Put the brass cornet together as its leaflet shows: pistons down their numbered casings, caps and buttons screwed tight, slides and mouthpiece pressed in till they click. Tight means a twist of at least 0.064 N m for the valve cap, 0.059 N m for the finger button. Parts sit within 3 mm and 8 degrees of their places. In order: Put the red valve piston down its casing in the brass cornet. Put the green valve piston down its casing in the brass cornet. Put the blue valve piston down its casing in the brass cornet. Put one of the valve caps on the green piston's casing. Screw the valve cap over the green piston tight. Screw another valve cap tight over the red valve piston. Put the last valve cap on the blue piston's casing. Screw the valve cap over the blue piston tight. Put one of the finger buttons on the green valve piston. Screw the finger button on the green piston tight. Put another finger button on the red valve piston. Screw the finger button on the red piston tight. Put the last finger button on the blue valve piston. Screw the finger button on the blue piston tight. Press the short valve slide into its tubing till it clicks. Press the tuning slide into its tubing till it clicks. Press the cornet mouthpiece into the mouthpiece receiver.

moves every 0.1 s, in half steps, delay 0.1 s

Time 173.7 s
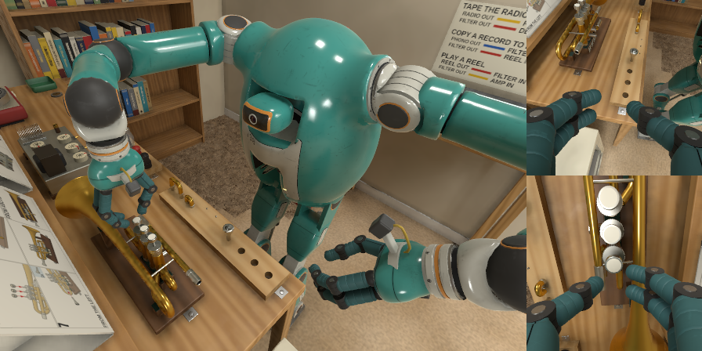C540 R441607344500600500431500428022t500480646i512519647m488519647e416557414 L531595312437564543556500583027t500521646i512479647m488474647e632556326

R560500475
R541500516
R492500551
R450500562
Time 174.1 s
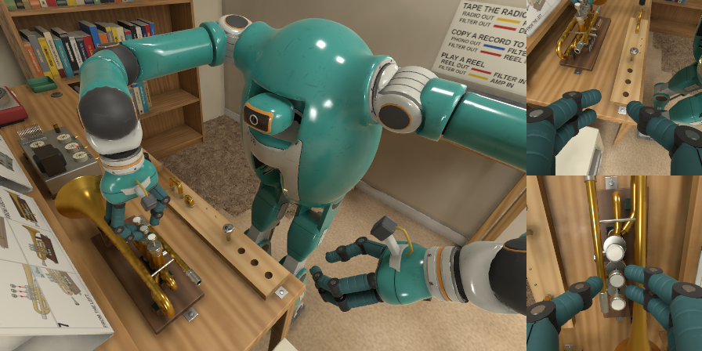C540 R451607339500600501431500428022t500480646i512519647m488519647e421557407 L531595311437564543556500583027t500521646i512479647m488474647e632556326

R438504534e469496541
R459500486
R508498449i500497499
R547500441
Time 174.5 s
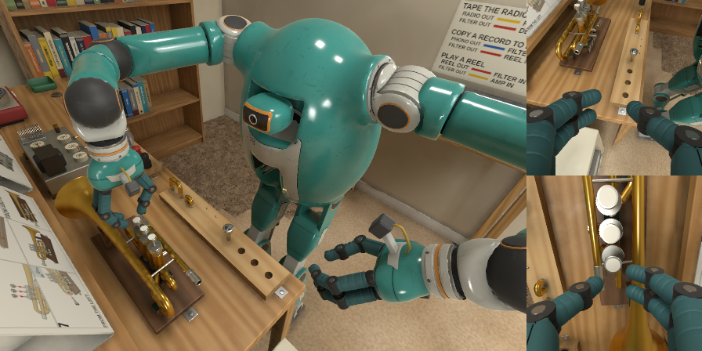C540 R441607344500600500431500428022t500480646i512519647m488519647e416556414 L531595312437564543556500583027t500521646i512479647m488474647e632556326

R557500473
R541500516t500503499
R493500553
R450500562
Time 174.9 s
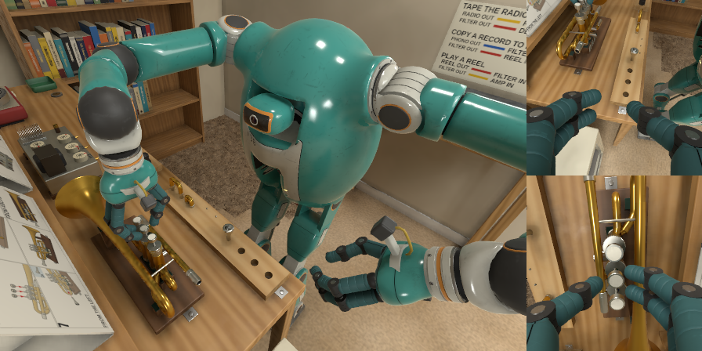C540 R451607340500600500431500428024t500480646i512522647m488520647e419557410 L531595311437564543556500583027t500521646i512479647m488474647e632556326

R440504534
R459500486
R506500449
R547500441e544490444
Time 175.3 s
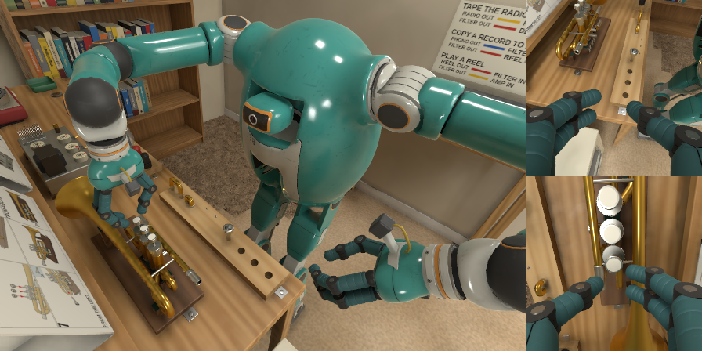C540 R441607344500600500431500428021t500480646i512519647m488519647e416557414 L531595312437564543556500583027t500521646i512479647m488474647e632556326

R559500473
R541498516
R493502553
R450500562
